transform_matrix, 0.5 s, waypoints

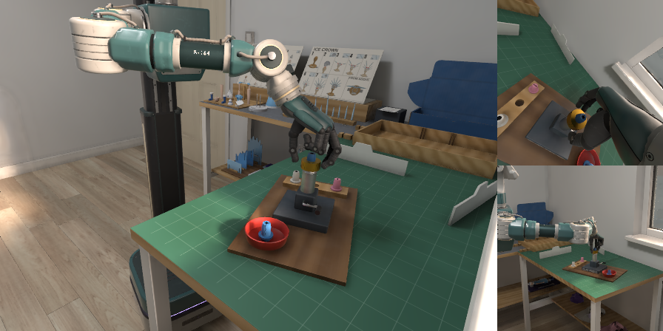R 629 103 945, -1 1 -100, 79 61 0, 49, tips 15 15 124, 24 79 125, 6 79 125, -10 40 65, -21 39 59. Camera 1063 -342 1179, -77 51 -39, 54 84 4
matrix: -0.609 0.793 -0.009 0.629 0.793 0.609 0.008 0.103 0.012 -0.002 -1.000 0.945; gripper: 0.049; thumb: 0.015 0.015 0.124; index: 0.024 0.079 0.125; middle: 0.006 0.079 0.125; ring: -0.010 0.040 0.065; little: -0.021 0.039 0.059

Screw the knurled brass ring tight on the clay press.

matrix: -0.992 0.128 -0.006 0.632 0.128 0.992 0.017 0.103 0.008 0.016 -1.000 0.945; ring: -0.010 0.040 0.066
